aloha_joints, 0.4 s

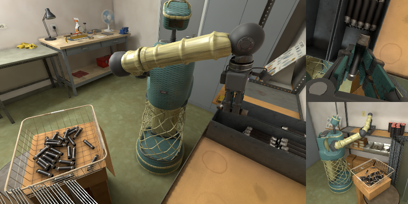R joints 112 -4 106 70 111 100 12, 653 322 1274, -4 19 -98, 93 -35 -11, 21. Torso joints 571. Base. Camera 1150 143 1587, -79 -18 -58, -26 96 6
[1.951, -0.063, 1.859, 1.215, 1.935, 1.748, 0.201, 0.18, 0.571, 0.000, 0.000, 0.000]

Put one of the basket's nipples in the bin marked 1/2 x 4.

[1.952, -0.127, 1.709, 1.178, 2.125, 1.751, 0.194, 0.00, 0.570, 0.000, 0.000, 0.000]
